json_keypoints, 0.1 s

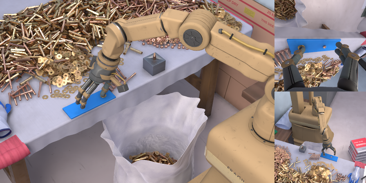R 320 -412 32, 31 -16 -94, 94 22 27, 75, tips 0 -45 122, 10 44 124, -10 44 124. Camera 783 389 905, -45 -58 -68, -80 60 1
{"arm": {"points": [282.9, -392.0, 144.4, 275.8, -422.1, 19.1, 364.9, -401.3, 45.2], "thumb": [0.0, -45.2, 121.7], "index": [9.7, 44.3, 123.5], "middle": [-9.7, 44.3, 123.5]}}

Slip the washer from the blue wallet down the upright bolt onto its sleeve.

{"arm": {"points": [276.7, -384.6, 143.5, 269.2, -414.6, 18.0, 359.5, -393.6, 44.6], "thumb": [0.0, -46.6, 121.5], "index": [9.7, 44.7, 123.5], "middle": [-9.7, 44.7, 123.5]}}
